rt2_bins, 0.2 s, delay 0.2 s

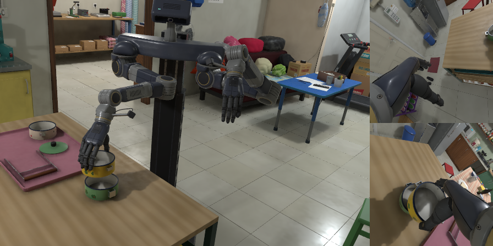R 624 -136 119, -1 0 -100, 99 -13 -1, 96, tips 16 -13 121, 21 118 116, 4 117 119, -13 114 118, -27 109 99. L 478 304 314, 0 0 -100, -100 0 0, 96, tips 15 12 123, 21 -106 124, 4 -106 125, -13 -107 122, -28 -104 102. Base. Camera 1684 264 748, -92 -8 -38, -13 99 9

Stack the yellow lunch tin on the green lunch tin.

0 131 132 126 127 128 123 0 128 128 128 128 128 128 128 128 128 128 128 128 128 128 128 128 128 128 128 128 128 0 128 128 128 128 128 128 128 128 128 128 128 128 128 128 128 128 128 128
